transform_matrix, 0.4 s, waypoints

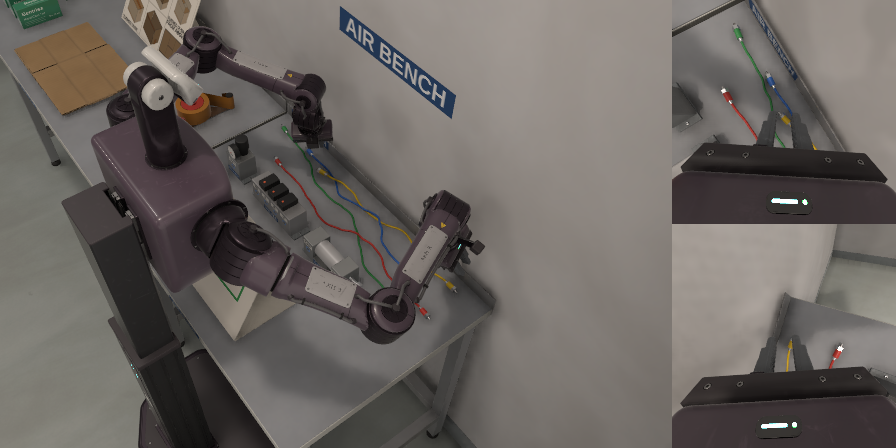R 594 -354 148, 37 -21 -91, -89 -37 -27, 23. L 567 223 126, 32 29 -90, 79 -60 9, 21. Base. Camera -245 -933 1513, 38 50 -78, 80 -60 1
right matrix: 0.279 -0.888 0.365 0.594 -0.905 -0.370 -0.208 -0.354 0.320 -0.272 -0.907 0.148; gripper: 0.023
left matrix: 0.521 0.792 0.318 0.567 0.743 -0.604 0.287 0.223 0.419 0.086 -0.904 0.126; gripper: 0.021
base: 0.000 0.000 0.000

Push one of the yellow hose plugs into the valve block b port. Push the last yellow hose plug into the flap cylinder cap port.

right matrix: 0.087 -0.971 0.224 0.600 -0.969 -0.135 -0.209 -0.332 0.233 -0.198 -0.952 0.088
left matrix: 0.174 0.977 0.122 0.573 0.899 -0.208 0.384 0.219 0.401 0.043 -0.915 0.087
